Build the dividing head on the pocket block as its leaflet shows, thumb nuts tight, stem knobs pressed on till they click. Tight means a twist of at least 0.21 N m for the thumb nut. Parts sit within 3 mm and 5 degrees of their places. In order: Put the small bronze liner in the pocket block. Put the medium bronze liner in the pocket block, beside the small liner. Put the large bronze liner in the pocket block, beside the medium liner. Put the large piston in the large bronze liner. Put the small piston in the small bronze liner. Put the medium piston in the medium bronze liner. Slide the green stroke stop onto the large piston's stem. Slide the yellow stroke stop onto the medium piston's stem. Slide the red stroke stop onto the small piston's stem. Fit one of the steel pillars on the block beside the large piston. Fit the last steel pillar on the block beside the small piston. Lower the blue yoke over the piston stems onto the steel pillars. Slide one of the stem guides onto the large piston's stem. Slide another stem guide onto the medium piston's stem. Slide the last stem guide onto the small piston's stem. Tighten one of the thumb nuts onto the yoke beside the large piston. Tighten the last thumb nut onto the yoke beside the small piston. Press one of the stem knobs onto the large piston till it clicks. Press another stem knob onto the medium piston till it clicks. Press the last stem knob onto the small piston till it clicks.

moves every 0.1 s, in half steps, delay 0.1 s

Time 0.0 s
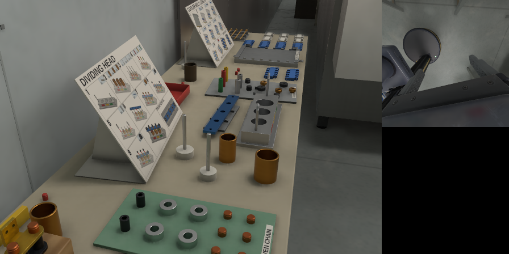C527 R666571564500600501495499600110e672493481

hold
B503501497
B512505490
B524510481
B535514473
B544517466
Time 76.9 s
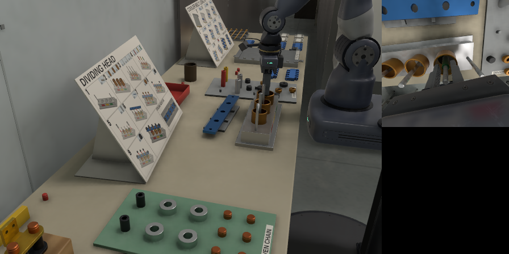C527 R556617545499600500512500599022e610493543

R502490501
R502470501
R501446503
R501424503
R496426514500502500500
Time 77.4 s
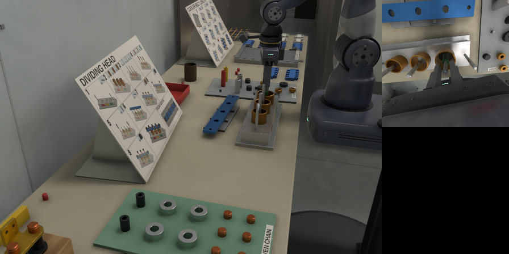C527 R556609545498600500512500599022e617492543

R488448536501504498500
R481478562499508497500
R473502583500510500500
R471516591500512500510
R470520595501512498500
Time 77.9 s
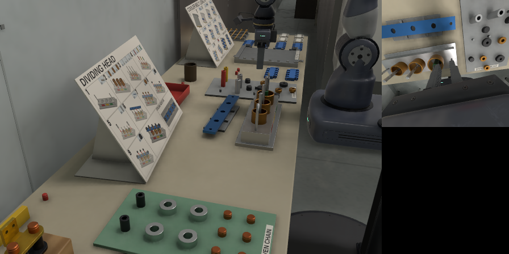C527 R552600560499600500519501598022e621491543

R470522595501512498500
R470522595502512501500
R470520595502512501500
R470520595503512499500
R470522595503512499500
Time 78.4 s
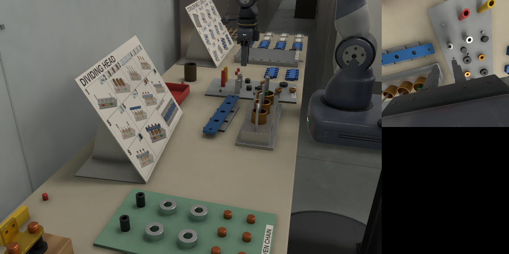C527 R543606586500600499530501595032e604494553

R471522598500514500500
R470520595500512500500
R470520595502512501500
R473520588502512501500
R476518580502510501500
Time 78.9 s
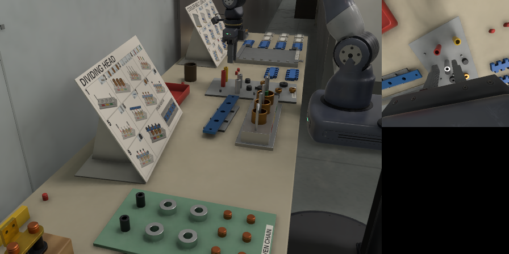C527 R535611613500600499541501591032e590502569

R482518560503508499500
R491522532
R497518512
hold
hold
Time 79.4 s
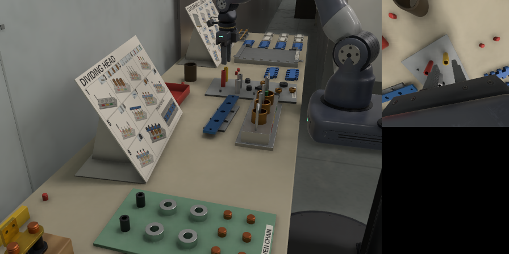C527 R531616624500600500545500589032e584509578

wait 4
R501498498
hold
hold
hold
R503516499
R504530501
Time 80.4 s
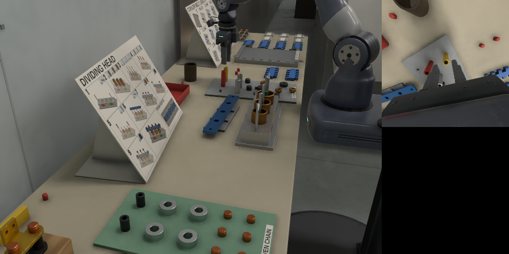C527 R531617624500600501545499589032e584509578

R504534501
R503530499
R501516498
R500504500
hold
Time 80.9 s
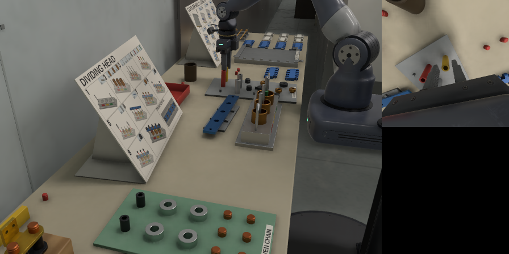C527 R532624624500600500545499589032e582512580

R503498499499500502477
hold
R501498498500500500500
R500500500
hold
hold
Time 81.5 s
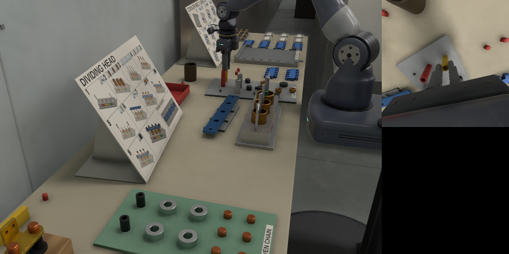C527 R532624624500600500545500589017e582512580

R503490499
R503470499
R502444494
R503420485500498500500
R508414467500494500500
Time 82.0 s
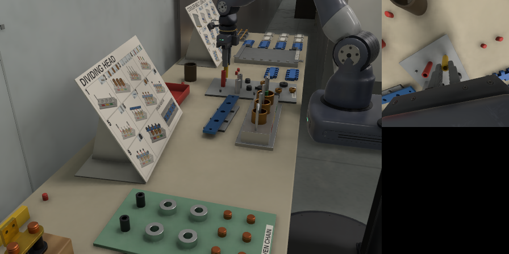C527 R532617623500600500545500589017e584509578

R512420446500492500500
R517434427498490499500
R520456412498486499500
R521472403500484500500
R522478402500484500500
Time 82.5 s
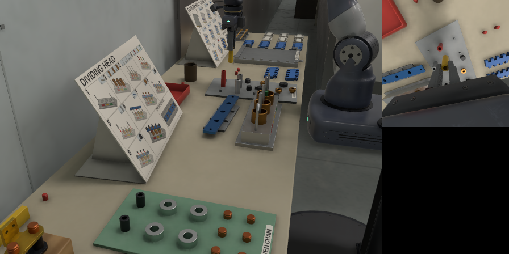C527 R535598607500600500537500593017e596499563

R522480402498484499500
R520482401498486499500
R519482402499486502500
R522480402499484502500
R521482403498484499500
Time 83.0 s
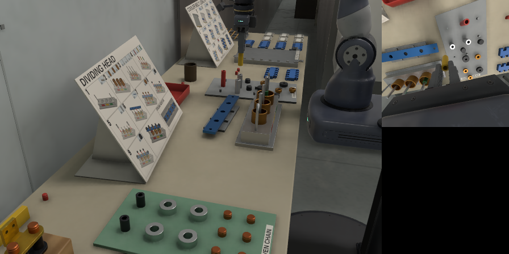C527 R541593579499600501523499597017e609493549

R519482402498484499500
R521482403498486499500
R520480401497486501500
R520480401497484501500
R519482402500484500500
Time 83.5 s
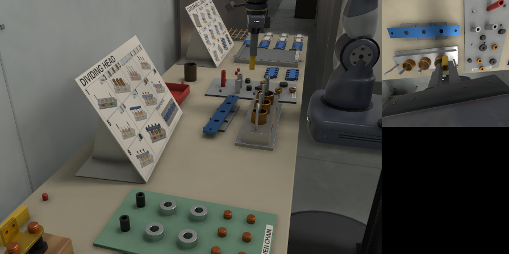C527 R546587552499600501509499600017e623491543

R517484410500486500500
R515484419497488501500
R511492440497490501500
R508504467
R502510487498498499500
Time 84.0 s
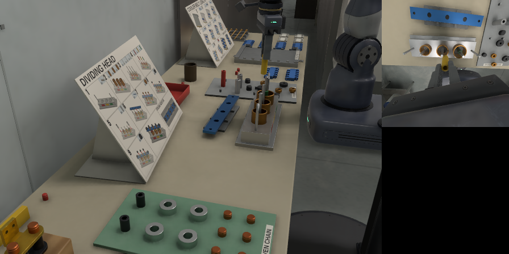C527 R551583529499600501496499600017e629491543

R499506497
hold
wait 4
R499500502
hold
R501500503
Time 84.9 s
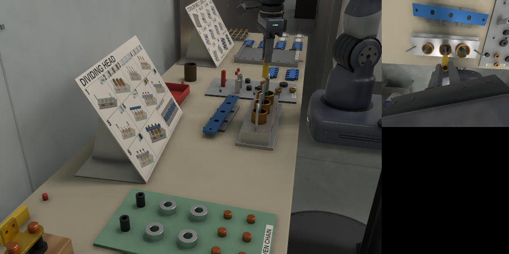C527 R551585527499600500495500600017e628491543

hold
hold
R500514500
R500528500
R500526500
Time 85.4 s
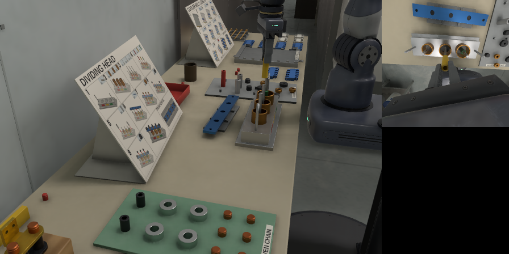C527 R551586527499600500495500600017e627491543

R502522501
R502526501
R500532500
R500544500
R501556503
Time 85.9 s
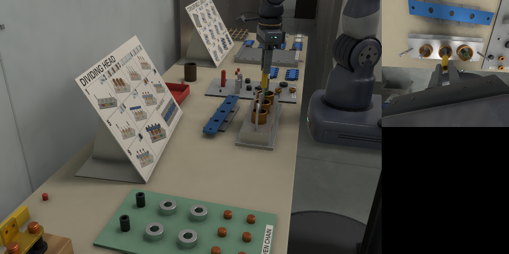C527 R551594527499600500495500600017e623491542

R501558503
R500558500
R500558500
R501554503
R501538503
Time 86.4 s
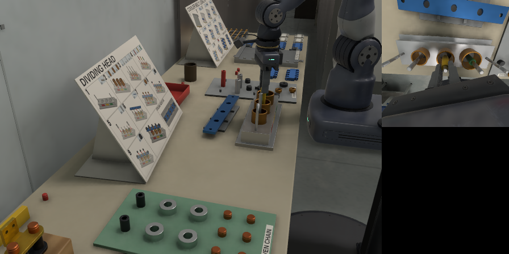C527 R551611527499600500495500600017e611492539

R502524501
R502510501
hold
hold
R502500501500500500510
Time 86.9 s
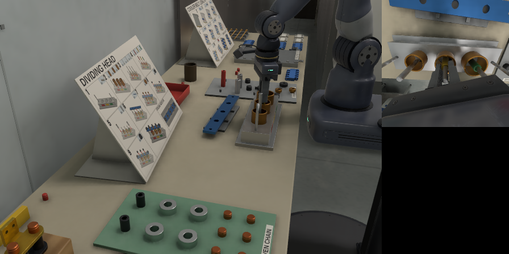C527 R551617527499600500495500600017e605494538

R502500501500500500506
hold
hold
R500496500
R500480500
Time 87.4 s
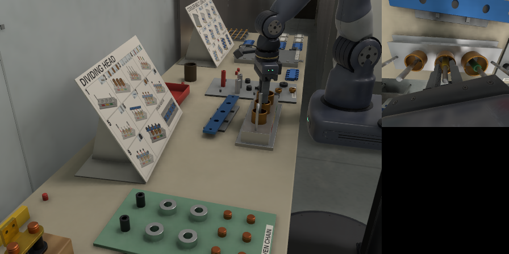C527 R551617527499600500495500600023e605494538

R501458503
R499434504
R499420509500502500500
R494438530500506500500
R486466553500510500500
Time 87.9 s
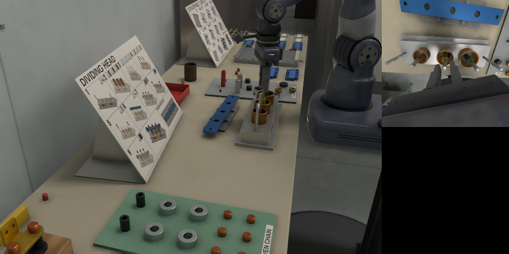C527 R551603528499600500495500600023e617492541

R478494577498514499500
R474510593501516498509
R473518598501518498500
R472520599500518500500
R474520600502518501500
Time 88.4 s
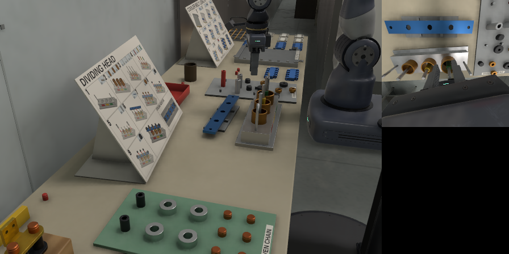C527 R545601549500600499509501600032e613492543

R473518598503518499500
R472518599503518499500
R473520602502518501500
R474520600502518501500
R473518598501518498500
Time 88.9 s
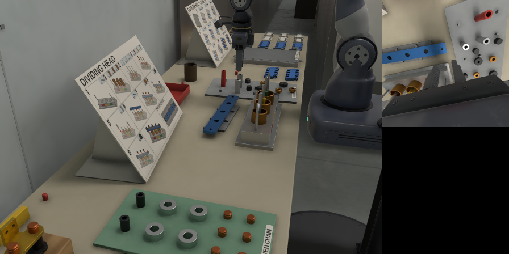C527 R537606576500600499526501597032e600495552

R472518599501518498500
R473518598502518501500
R476518590502516501500
R480516573502514501500
R488518547
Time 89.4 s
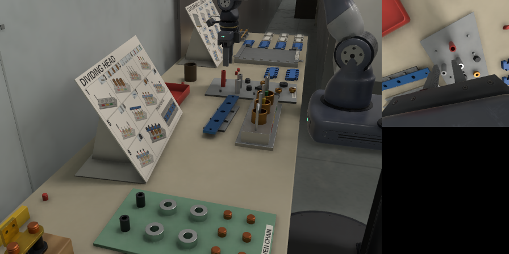C527 R530611603500600499541500591032e588503566

R494520523502504501500
R498514506
R500504500
hold
R502498501500500500500
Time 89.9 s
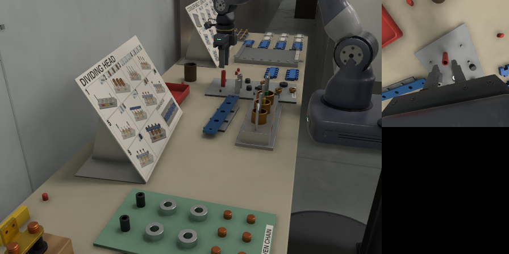C527 R528615609500600500545500589032e584506570

hold
R501502498
R501516498
R500532500
R500538500
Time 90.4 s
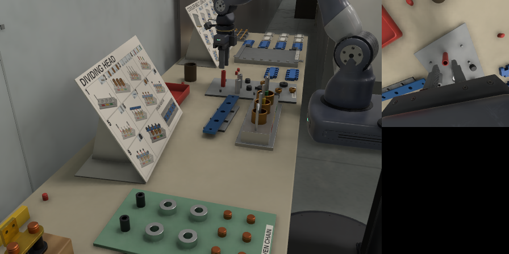C527 R528617609500600500545500589032e583507571

R503534499
R503520499
hold
hold
R501498498500500500478
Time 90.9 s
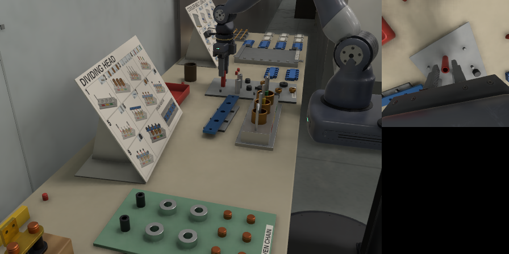C527 R528624610500600500545500589032e580509573

hold
hold
R502498501
R502494501
R503478499
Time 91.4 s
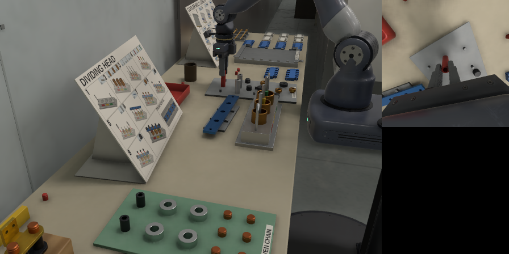C527 R528624609500600500545500589017e580509573

R502456497
R502430489500498500500
R506412477500496500500
R511416455500490500500
R514426432500486500500
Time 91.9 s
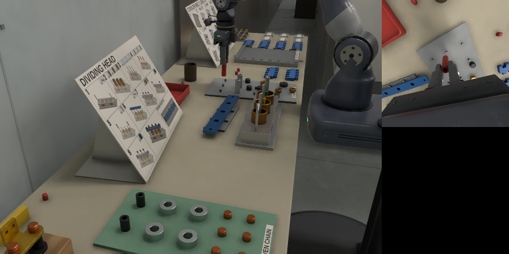C527 R528610607500600500544500590017e587504568

R516448415500484500500
R518466404498480499500
R520476398498480499500
R519480400500480500500
R519482400500480500500
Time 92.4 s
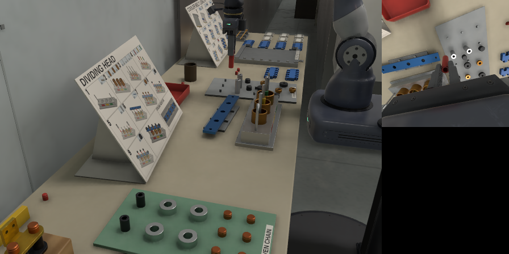C527 R533596583500600501529499596017e600495553

R520482398497480501500
R519482400497478501500
R520482401498478499500
R520482398500480500500
R519482400499480502500
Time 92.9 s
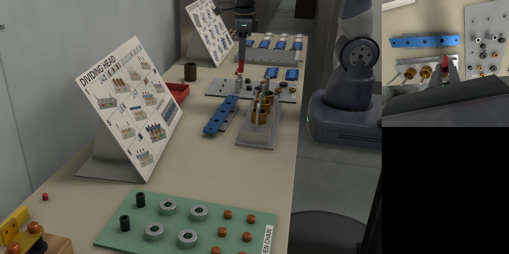C527 R538591555500600501509499600017e612492544

R517482398498478499500
R516482400498480499500
R517482398497480501500
R518480401497480501500
R517482410498482499500
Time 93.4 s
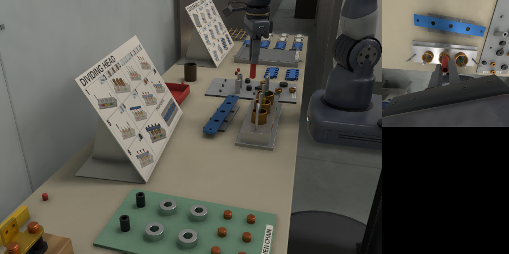C527 R543586527499600501490499599017e619491541

R512488424498484499500
R508500452500490500500
R503510478500496500500
hold
R500502500
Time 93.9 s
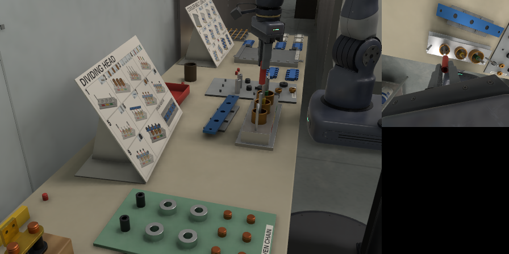C527 R546584509499600501478499598017e618492539

hold
hold
R501516503
R499530502498500499500
R500528500
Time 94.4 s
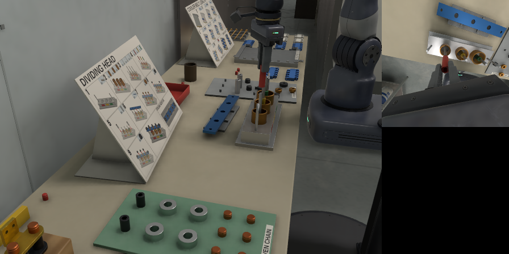C527 R546587509499600501478499598017e617492539

R502520501
R502524501
R500532500
R502544501
R501556503
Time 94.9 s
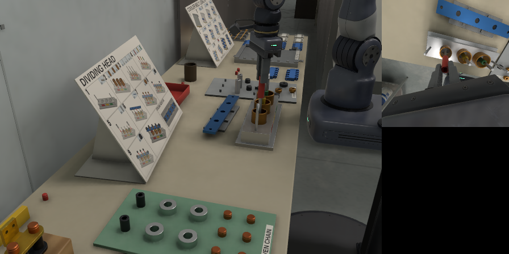C527 R546595509500600500478500598017e613492537

R499558502
R502560501
R502558501
R501556503
R499540502
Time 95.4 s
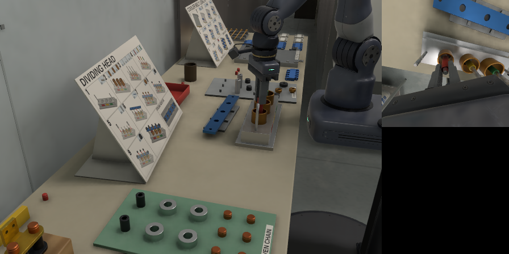C527 R546612509500600500478500598017e603494533

R502524501
R502510501
hold
hold
hold
R502498501500500500510
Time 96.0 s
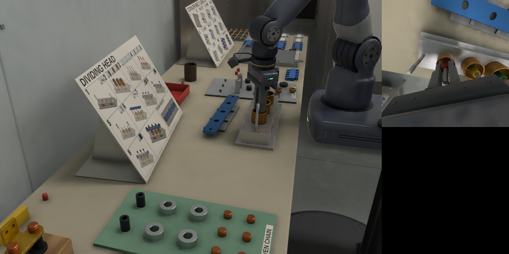C527 R545617509500600500478500598017e599496531

R502498501500500500505
hold
hold
R502490501
R501470503
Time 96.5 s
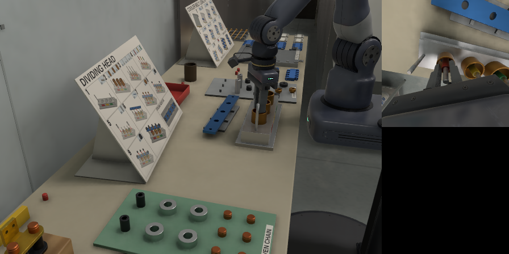C527 R546617509500600500478500598022e599496531

R501446503
R499424504
R501426517500504500500
R498448539500510500500
R496480564500516500500
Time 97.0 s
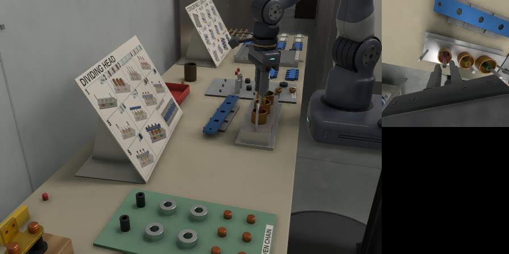C527 R545602511499600500479500598022e609493536

R496502586500520500500
R496514596500522500513
R494516599500524500500
R495518602501526498500
R496518600503524499500
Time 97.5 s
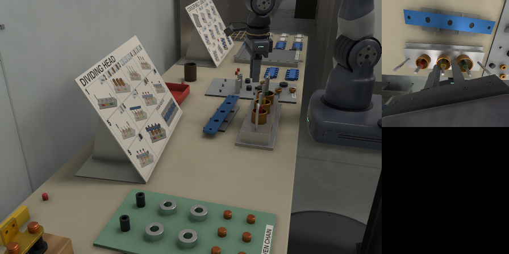C527 R544601534500600499498501600033e612492541

R495518602502524501500
R495518602502526501500
R493518601503526499500
R493518601501524498500
R495518602500524500500
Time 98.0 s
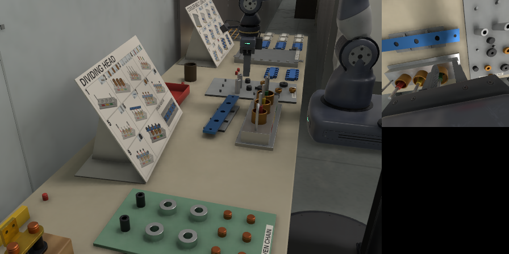C527 R542606561500600500522501598035e606494547

R496518600502524501500
R495520595503524499500
R495526580503520499500
R497532555503514499500
R498536528
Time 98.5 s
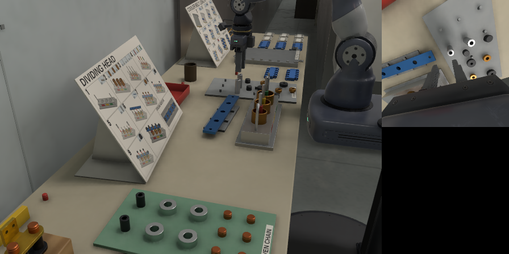C527 R540612587500600499543501590035e597497557

R499528509
hold
R502502501
hold
hold
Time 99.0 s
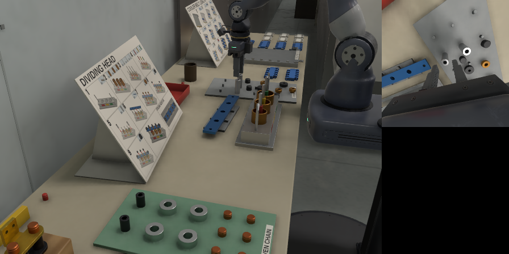C527 R540618591500600500545500589035e592499561

R501512498
R501524498
R501530498
R500532500
R500528500
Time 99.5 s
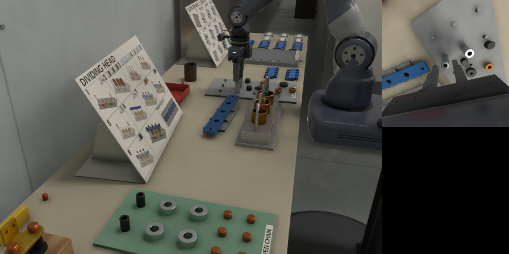C527 R540623591500600500545500589035e590501562

R502522501
R503512499
hold
hold
R500498500499500502475
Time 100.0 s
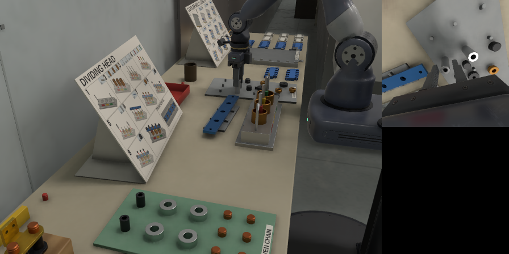C527 R540627591500600500545500589035e586503564

hold
hold
hold
R502496501
R502482501
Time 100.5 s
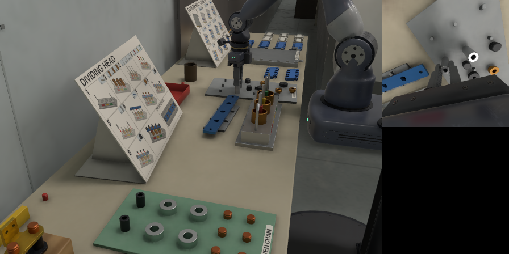C527 R540627591500600500545500589019e587503564

R501460498
R507434490
R514418478500498500500
R528418461500494500500
R538430446500490500500
